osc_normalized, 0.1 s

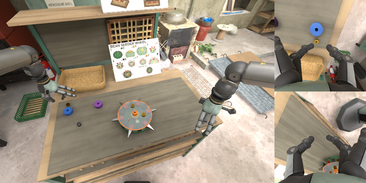R 476 -355 142, -1 0 -100, -90 43 1, 34, tips 0 -27 145, 23 102 129, 0 25 147, -23 101 131. L 599 493 138, 0 1 -100, -37 93 1, 34, tips 0 27 145, 23 -102 129, 0 -26 147, -23 -102 129. Base. Head 0 48. Camera 133 4 730, 67 0 -74, 0 -100 0

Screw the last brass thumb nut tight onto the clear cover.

[0.001, -0.002, -0.001, 0.000, 0.000, 0.000, 0.46, 0.000, 0.000, 0.000, 0.000, 0.000, 0.000, 0.000, 0.000, 0.000, 0.000, 0.000, 0.000, 0.001, -0.002, 0.001, 0.000, 0.000, 0.000, 0.46, 0.000, 0.000, 0.000, 0.000, 0.000, 0.000, 0.000, 0.000, 0.000, 0.000, 0.000, 0.000, -0.006, 0.106, -0.052, 0.000, 0.000]
